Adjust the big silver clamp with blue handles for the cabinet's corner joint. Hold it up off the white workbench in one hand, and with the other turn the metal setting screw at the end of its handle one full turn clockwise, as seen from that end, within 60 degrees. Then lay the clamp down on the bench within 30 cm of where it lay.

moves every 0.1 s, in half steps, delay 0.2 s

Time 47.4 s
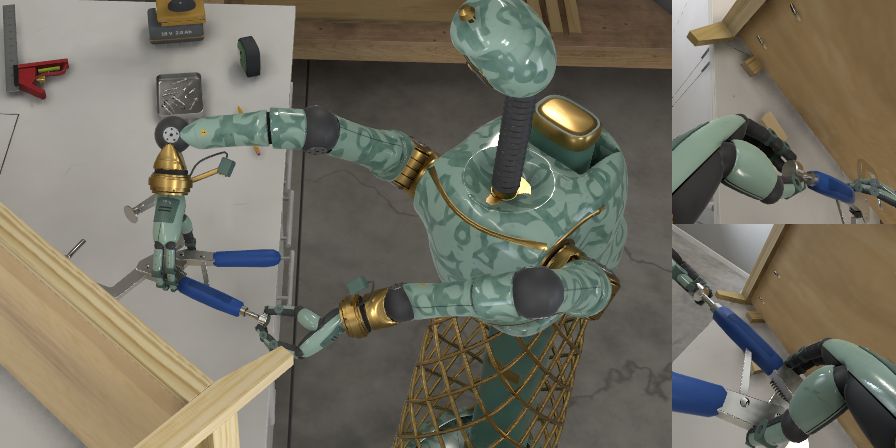C547 R450828527515598488470493405068t513499604i517580605m503580605e502789563 L484829502410500544535439571015t512474605i518446605m503447605e576789484

Lt500504500i500496500m500495500
Lt500506500i500494500m500494500
Li500496500
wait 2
Rt501536496i501475500m500488499
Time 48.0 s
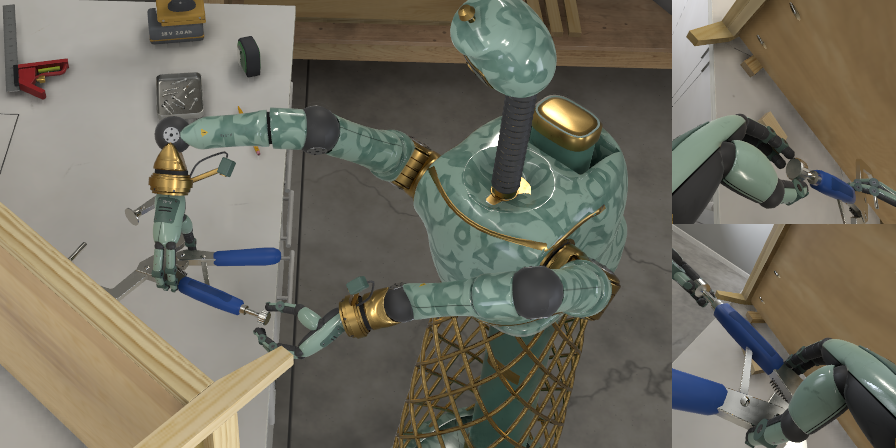C547 R450828527515598488470493405068t513499605i517580605m503580606e502789563 L484829502410500544535439571026t512480605i518441606m503441605e576789484

hold
hold
L511500498t501506500i499494500m501494500
L527500490t501512500i499488500m501488500e514512477
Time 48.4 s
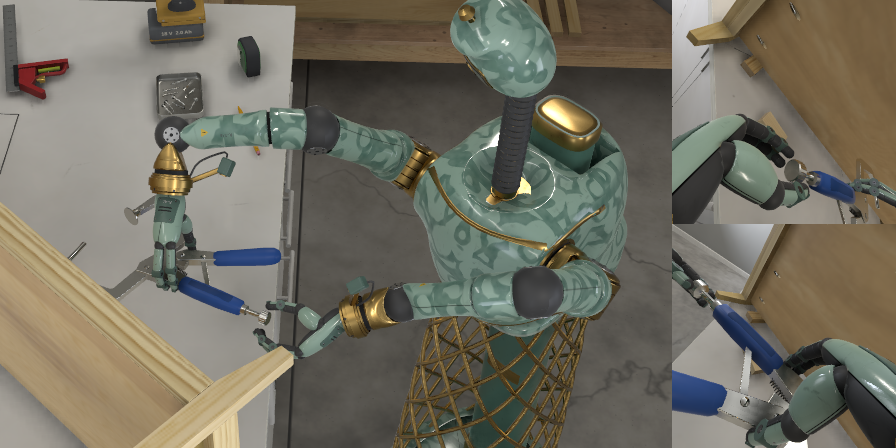C547 R450828527515598488470493405068t513499604i518580606m503580606e502789563 L484829502410500544535439571029t512482605i518440605m503440605e576789484

L537498485e525518464
R508496501500500500500 L539500484m500493500e527518465
R506498506500504500500 L535500485e522516472
R502506518501510498500 L530500487e519514477
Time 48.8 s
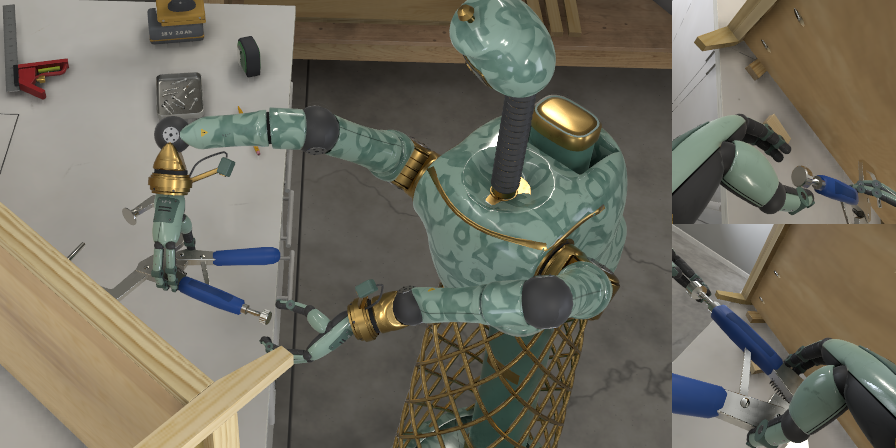C547 R450828527516598488470493405068t512499604i518580606m503580606e502789563 L488829500410500544535439571047t513490605i517430606m504430605e580791480

R500514530503516499500 L522498493e512512485
R498524537503522497500 L511498499
R498530542504528495500 L506500502
R498534542503530497500
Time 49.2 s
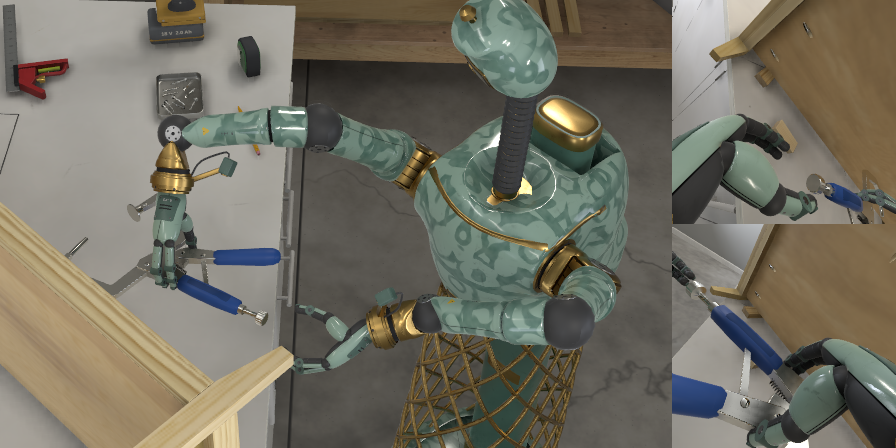C547 R449830530516598487463494407068t512499604i518580606m503580606e503787563 L494829497410500544535439571053t513493605i517428605m504428605e586793475

R498538535503530497500t504536496i499475500
R499542534504530495500
R500546530504530495500
R500550525506530496500
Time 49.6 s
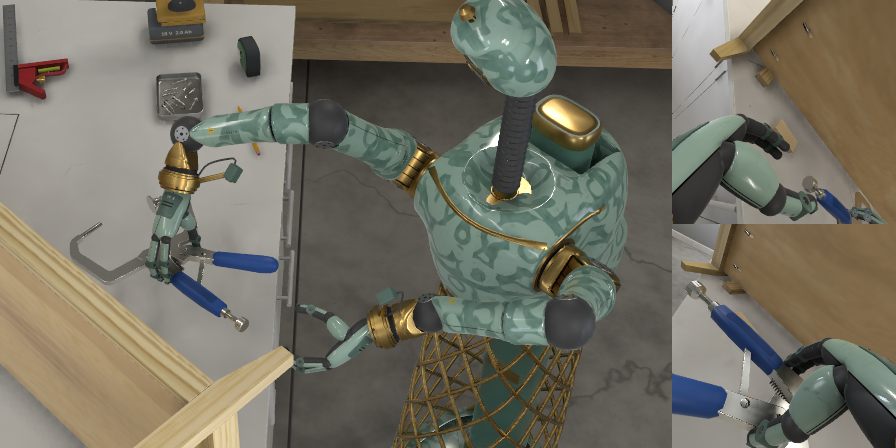C547 R448839539516598485443497418068t512499604i518580606m503580606e506786563 L494829497410500544535439571053t513493605i517428605m504428605e586793475

R500552523505528498500e489514494
R502552520503524497500
R501548515501520496500
R502544511501512498500
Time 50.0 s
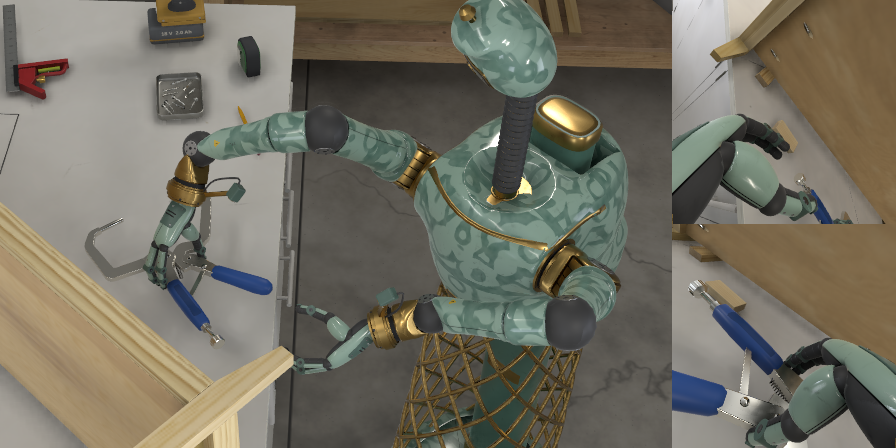C547 R447851545516598485426501433068t513499605i518580606m503580606e505787561 L494830497410500544535439571053t513493605i517428605m504428605e586793475

R504536508502506501500
R504524506
R506512502
hold
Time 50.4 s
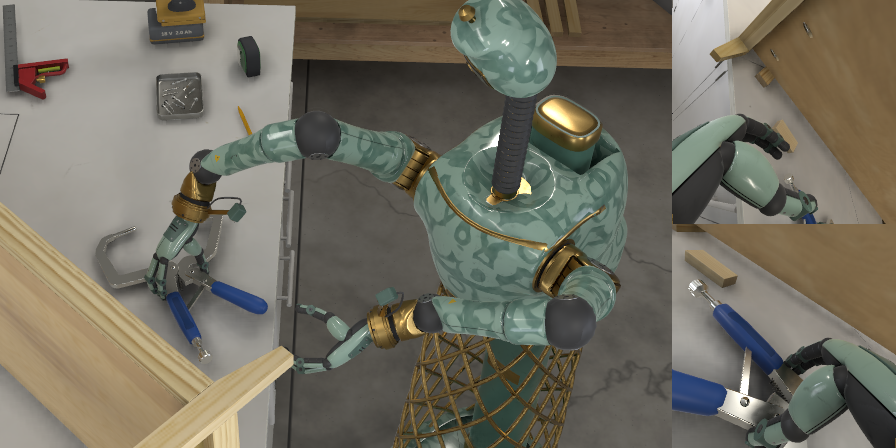C547 R446862547516597484419503441068t513499605i518580606m503580606e502790561 L494830497410500544535439571053t513493605i517428605m504428605e586793475

hold
hold
hold
hold
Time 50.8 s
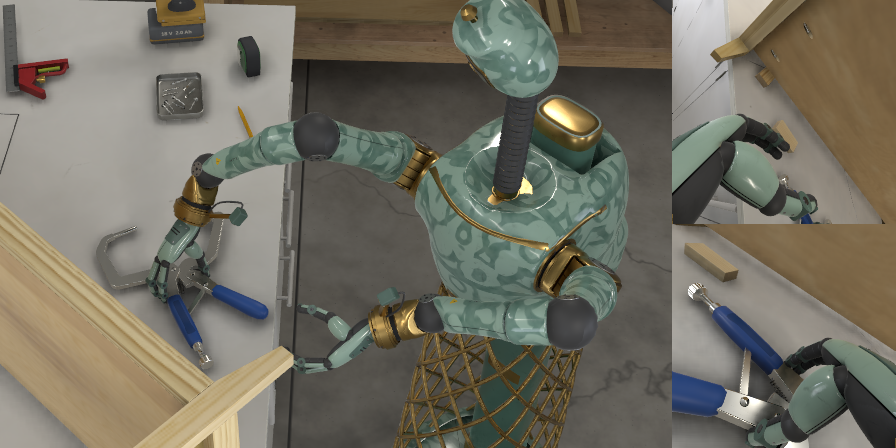C547 R446863547515598484419503441068t513499605i518580606m503580605e502791561 L494829497410500544535439571053t513493605i517428605m504428605e586793475

hold
L503498499
L501498498
hold
hold
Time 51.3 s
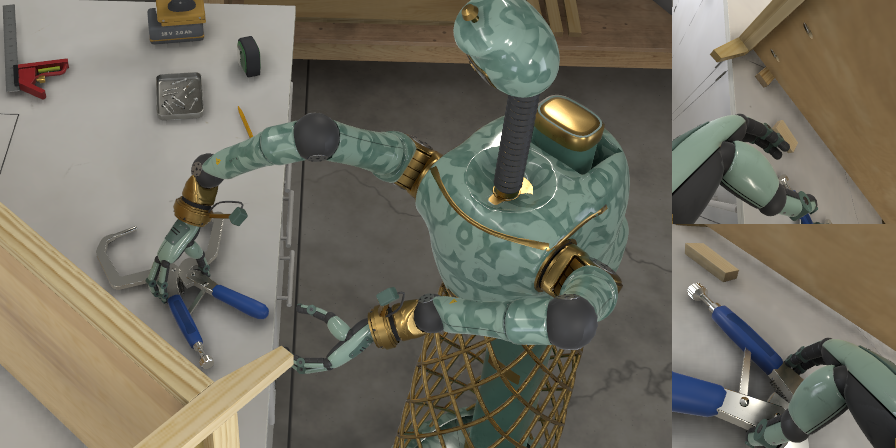C547 R446863547516597484419503441068t513499604i518580606m503580605e501791561 L494829497410500544535439571053t513493605i517428605m504428605e586793475

hold
R502496501
hold
hold
hold
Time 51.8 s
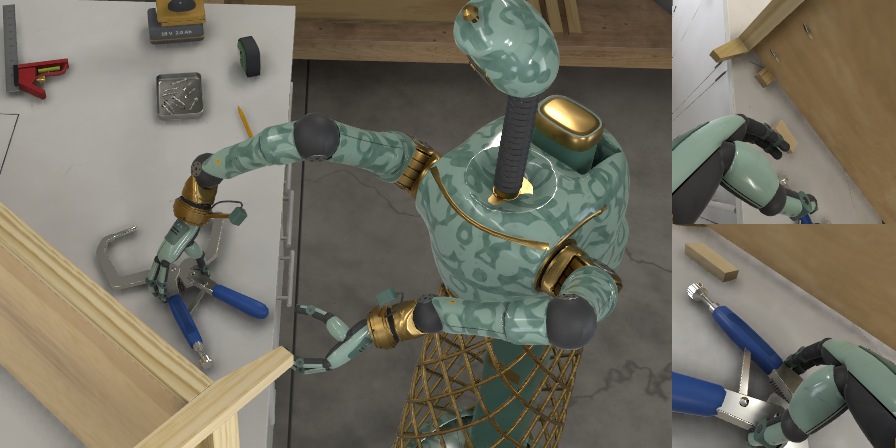C547 R446863547516597484419503441068t513499604i518580606m503580605e501791561 L494829497410500544535439571053t513493605i517428605m504428605e585793475

Rt501536496
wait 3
R504496501
R504498501t500520500i499486501m500493500
Rt500502500i500499500m500499500
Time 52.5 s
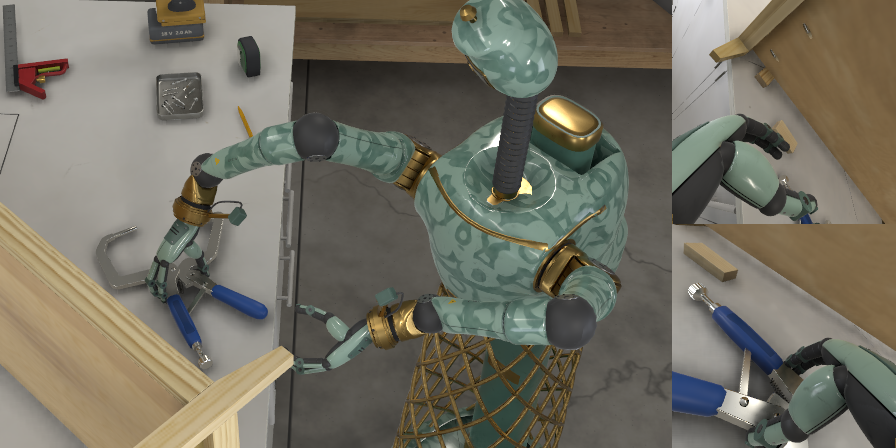C547 R446863547516597484419503441068t513499604i518580606m503580605e502791561 L494829497410500544535439571053t513493605i517428605m504428605e586793475

Rt500499500i500501500m500501500
Rt500498500i500503500m500503500
Rt500497500i500503500m500504500
R504500499t500495499i500505499m500506500
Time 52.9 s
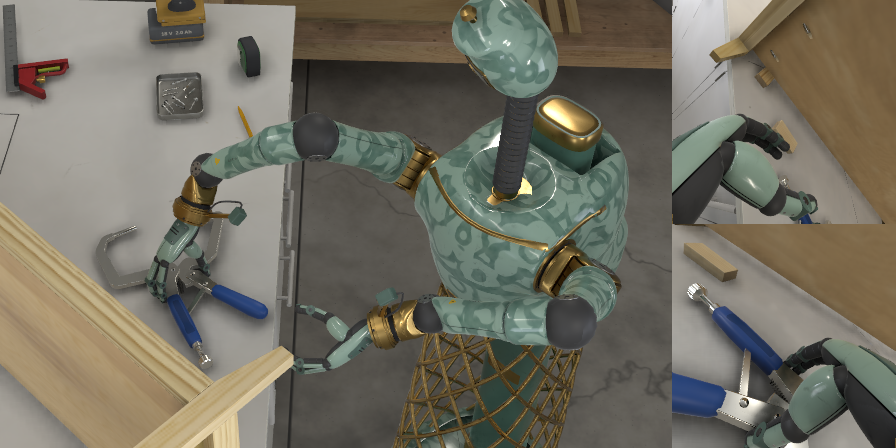C547 R446863547516597484419503441072t513497604i518582605m503581605e502791561 L494829497410500544535439571053t513493605i517428605m504428605e586793475

Rt500495500
Rt500497500i500502500
hold
hold
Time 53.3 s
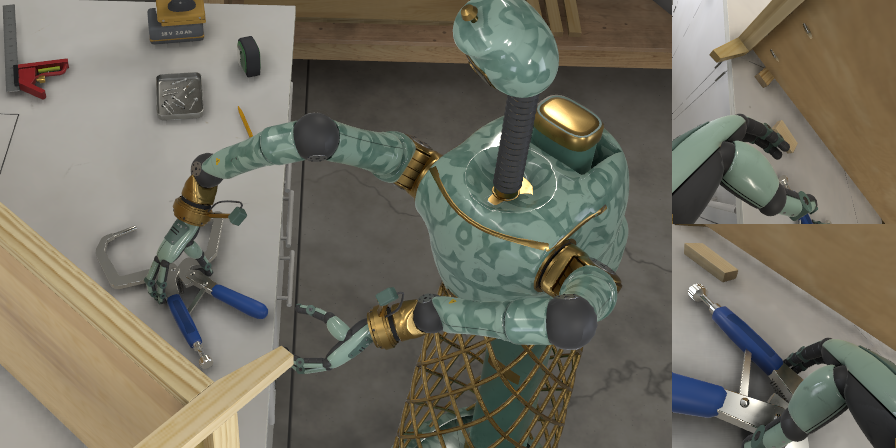C547 R446863547516597484419503441081t513493604i518586605m503586606e502791561 L494829497410500544535439571053t513493605i517428605m504428605e586793475

R504492501
R503478503
R501458504
R498432506
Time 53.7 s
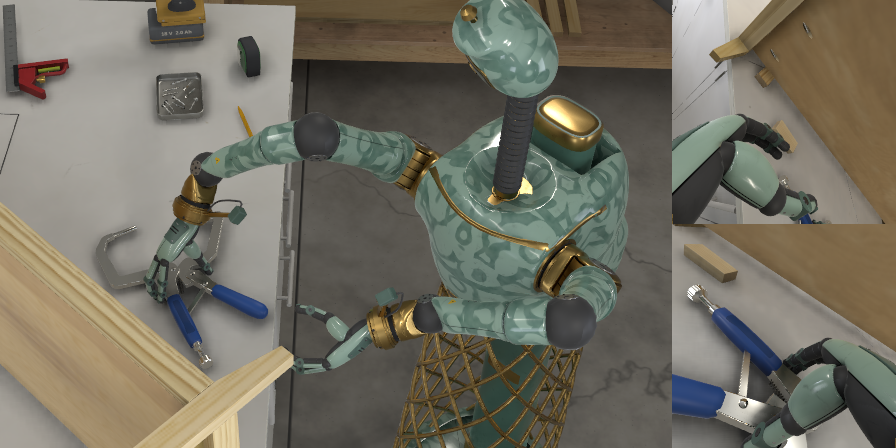C547 R446862548516597484419503441081t513491604i518587605m503587605e502791561 L494829497410500544535439571053t513493605i517428605m504428605e586793475

R496414507
R496408507
R498426506
R501464504
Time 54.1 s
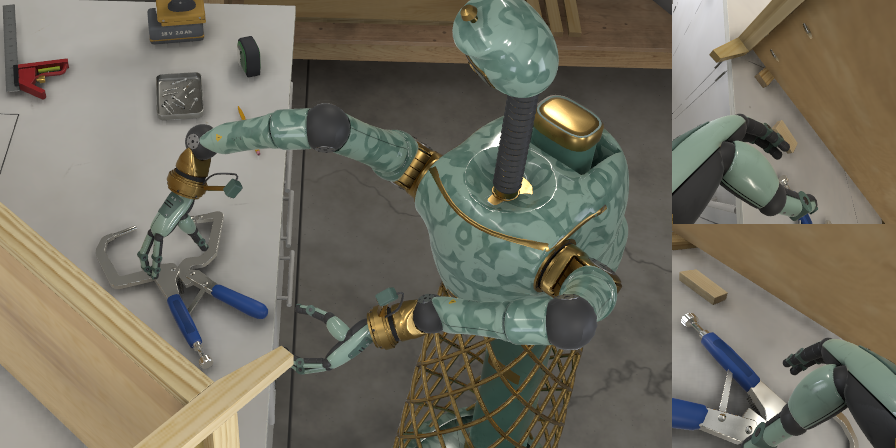C547 R445846549516598484419503441081t513491604i518587605m503587605e506787561 L494829497410500544535439571053t513493605i517428605m504428605e586793475

R504492501
hold
hold
hold
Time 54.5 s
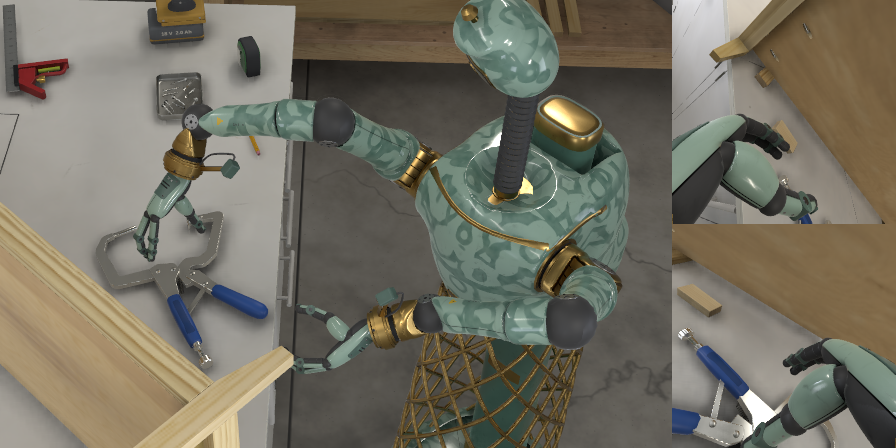C547 R444839550516597484419504441081t513491604i518587605m503587605e507785562 L494829497410500544535439571053t513493605i517428605m504428605e586793475

R504498499
R503496499
R501496498
hold
hold
